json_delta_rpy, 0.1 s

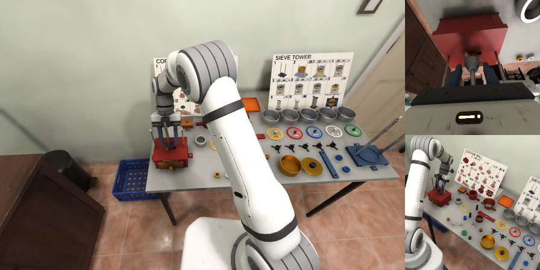R 452 335 117, -47 -7 -88, 14 -99 0, 48. Base. Camera 0 157 731, 63 5 -78, 8 -100 0

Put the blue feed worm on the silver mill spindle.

{"arm": {"position": {"x": 5.8, "y": -0.4, "z": 17.6}}}
